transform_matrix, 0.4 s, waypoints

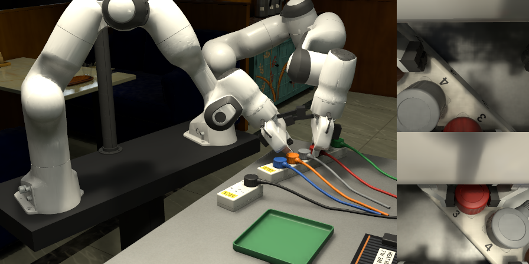R 538 145 50, 52 39 -76, 60 -80 -1, 80. L 603 181 51, -16 -12 -98, -59 81 0, 36. Camera 1313 -994 588, -67 66 -34, 71 71 -2
right matrix: 0.616 0.595 0.515 0.538 0.450 -0.803 0.390 0.145 0.646 -0.008 -0.763 0.050; gripper: 0.080
left matrix: -0.789 -0.592 -0.162 0.603 -0.579 0.806 -0.124 0.181 0.204 -0.004 -0.979 0.051; gripper: 0.036

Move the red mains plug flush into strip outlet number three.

right matrix: 0.622 0.593 0.511 0.538 0.448 -0.805 0.389 0.145 0.643 -0.013 -0.766 0.052
left matrix: -0.783 -0.599 -0.168 0.603 -0.587 0.801 -0.121 0.181 0.207 0.004 -0.978 0.051; gripper: 0.048
